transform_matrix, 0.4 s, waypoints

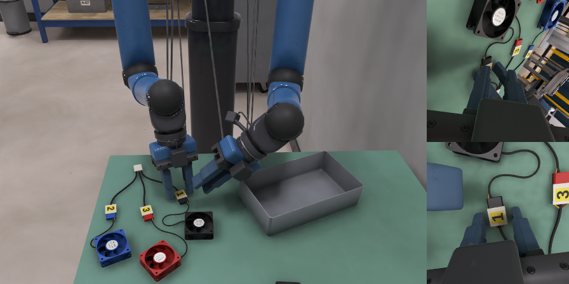R 453 -66 18, 23 11 -97, 44 -90 0, 38. L 485 -9 68, 8 -72 -68, 30 -64 71, 22. Camera 1093 20 631, -80 -1 -60, -2 100 1
right matrix: 0.869 0.438 0.231 0.453 0.425 -0.899 0.108 -0.066 0.255 0.004 -0.967 0.018; gripper: 0.038
left matrix: 0.949 0.303 0.084 0.485 0.267 -0.635 -0.725 -0.009 -0.166 0.710 -0.684 0.068; gripper: 0.022

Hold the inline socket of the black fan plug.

right matrix: 0.868 0.438 0.233 0.453 0.424 -0.899 0.109 -0.066 0.257 0.005 -0.966 0.016; gripper: 0.000
